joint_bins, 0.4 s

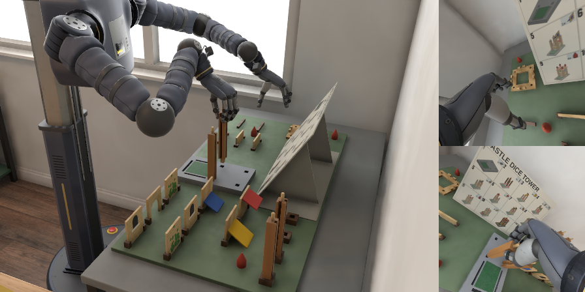R joints 62 28 -73 124 32 -111 90, 462 -69 213, 1 0 -100, 98 -22 1, 17, tips 15 30 124, 21 62 125, 5 62 125, -12 57 122, -28 58 109. L joints 63 47 -76 99 36 -72 73, 600 239 134, 0 -1 -100, -97 -26 0, 88, tips 15 5 125, 21 -97 127, 4 -99 125, -12 -100 122, -28 -100 105. Torso joints 763. Base. Camera 648 -1292 784, -14 87 -48, 99 17 2

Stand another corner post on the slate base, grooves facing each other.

127 129 127 128 127 131 127 5 129 128 127 128 128 128 128 128 128 128 128 128 128 128 128 128 128 128 128 128 128 128 235 128 128 128 128 128 128 128 128 128 128 128 128 128 128 128 128 128 128 128
